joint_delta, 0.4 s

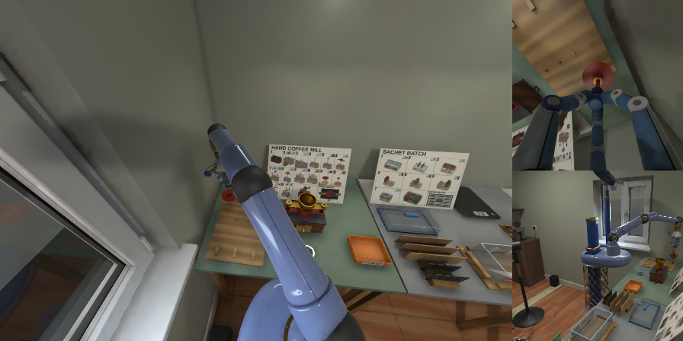R joints -35 55 -16 48 12 80 -1, 603 287 197, -1 -3 -100, 91 41 -2, 14, tips 0 -17 146, 12 7 145, -12 7 146. Torso joints 532. Base. Head 0 42. Camera 25 152 783, 74 0 -67, 0 -100 0

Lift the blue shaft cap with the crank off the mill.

R499506502498501493502497t500525485i477483481m527482479 B500500500 E500499
